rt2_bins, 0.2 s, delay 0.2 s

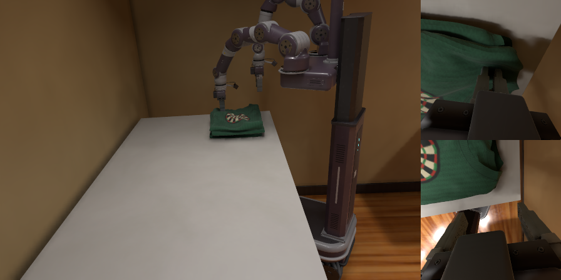R 358 -78 182, 0 0 -100, 49 -87 0, 94. L 542 37 61, -1 0 -100, 51 -86 0, 12. Base. Camera -429 1546 657, 53 -75 -40, -83 -55 -8

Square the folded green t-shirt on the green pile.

0 132 133 118 128 128 128 85 128 128 128 128 128 128 223 128 128 128
